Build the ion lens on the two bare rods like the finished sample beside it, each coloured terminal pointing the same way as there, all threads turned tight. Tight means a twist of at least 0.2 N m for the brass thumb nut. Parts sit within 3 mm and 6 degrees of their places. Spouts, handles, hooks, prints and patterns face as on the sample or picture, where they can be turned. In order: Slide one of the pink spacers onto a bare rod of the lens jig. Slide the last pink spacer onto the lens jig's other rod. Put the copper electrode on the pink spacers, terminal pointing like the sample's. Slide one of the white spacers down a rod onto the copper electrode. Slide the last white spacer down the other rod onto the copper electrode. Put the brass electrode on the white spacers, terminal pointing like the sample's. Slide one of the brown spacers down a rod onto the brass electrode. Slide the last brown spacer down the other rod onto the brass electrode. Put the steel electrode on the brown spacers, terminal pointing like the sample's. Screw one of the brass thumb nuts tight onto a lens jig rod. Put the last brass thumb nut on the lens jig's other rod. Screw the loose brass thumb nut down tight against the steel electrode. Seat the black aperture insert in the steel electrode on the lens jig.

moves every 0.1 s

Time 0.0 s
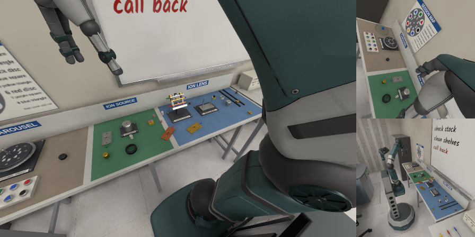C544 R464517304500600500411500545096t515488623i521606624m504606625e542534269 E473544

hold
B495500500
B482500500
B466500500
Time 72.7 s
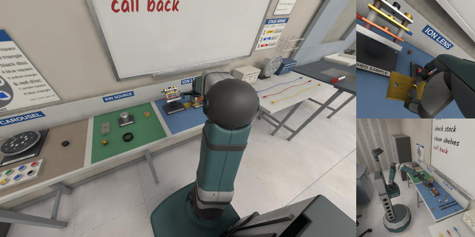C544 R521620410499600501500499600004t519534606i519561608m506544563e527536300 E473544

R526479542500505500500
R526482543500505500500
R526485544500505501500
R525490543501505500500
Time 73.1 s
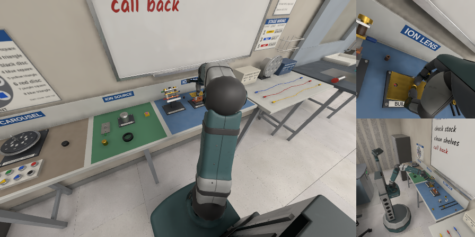C544 R533611431498600500509500600004t519534607i519560609m506545563e529542315 E473544

R523497539501504500500
R517505527
R510510515
R504507505
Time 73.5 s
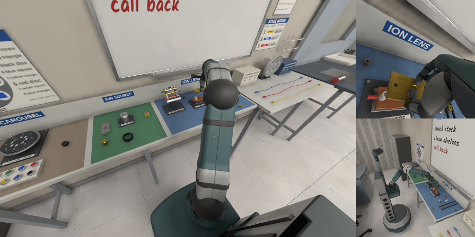C544 R539612443498600500512500599004t519534607i519560609m506545563e532549326 E473544

R501503501
hold
hold
hold
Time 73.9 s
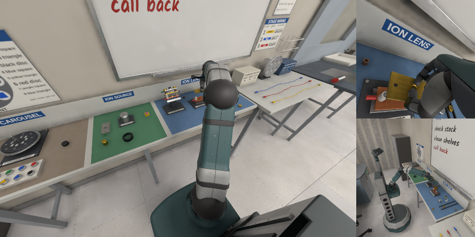C544 R540613443499600501512499599004t519534607i519560609m506545563e532549327 E473544

R499500500500494496500
R499502501499489492500
R500503501498490493500
R500503501499495496500
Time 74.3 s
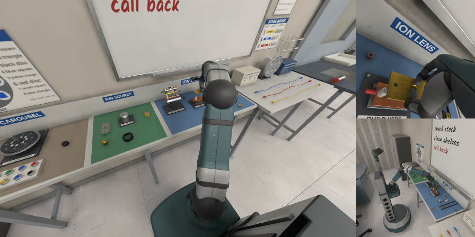C544 R540614444506600500501500600004t519534607i519560609m506545563e532550328 E473544

R500503500
R499503500
R500503500500500500500
R500504500
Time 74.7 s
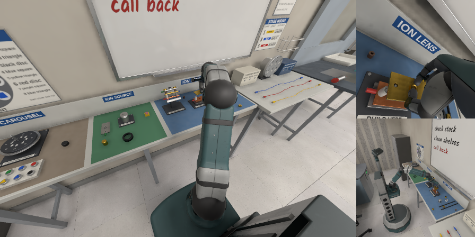C544 R540616444508600500499500600004t519534607i519560609m506545563e532550328 E473544

R500504499
R500504499
R500504500
R500503500t501521487i505478483
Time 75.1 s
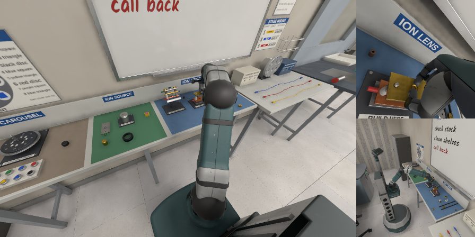C544 R540618444508600500499500600004t519534607i519560609m506545563e532550328 E473544

hold
hold
hold
R500503500500504503500
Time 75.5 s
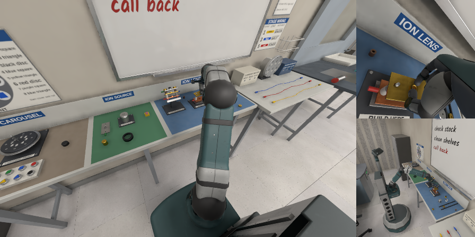C544 R540618444507600500500500600004t518534607i518560608m506545563e532550328 E473544

R501507500501509506500
R502511500501512508500
R501512499501512508500
R501511499501508505500
